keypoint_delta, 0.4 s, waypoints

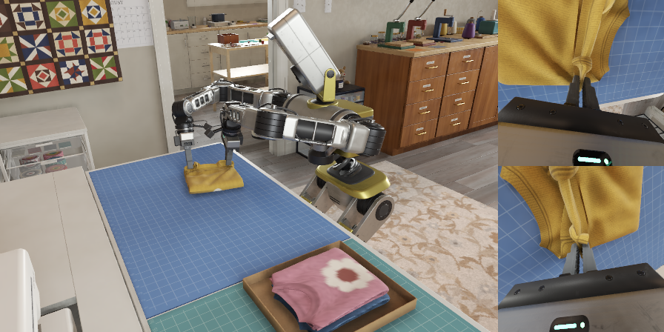R -238 585 1295, 9 94 -32, 23 -33 -91, 8. L -97 584 1323, -14 98 17, -23 -20 95, 7. Base. Camera 1395, -1 42 91, 100 3 0

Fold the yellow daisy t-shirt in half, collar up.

R499503503501499496499502504 L499504503501500496499498504 B500500500
